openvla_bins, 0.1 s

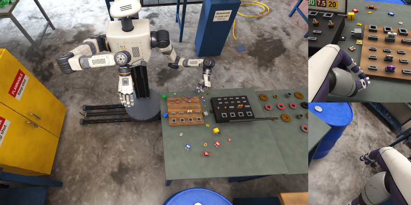R -127 -35 951, 4 50 86, 5 86 -50, 96, tips 15 -12 123, 21 106 124, 4 106 125, -13 107 122, -28 104 102. L 340 -92 1306, -54 64 54, -43 -77 47, 0, tips 15 -38 125, 16 -53 126, 6 -44 66, -10 -41 59, -21 -41 53. Base. Camera 2019, -4 -50 -86

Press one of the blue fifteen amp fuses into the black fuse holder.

128 128 128 128 128 128 255 128 128 128 128 128 128 128 128 128 128 128 128 128 128 128 127 125 123 120 136 131 0 128 128 128 128 128 128 128 128 128 127 127 127 128 128 128 128 128 128
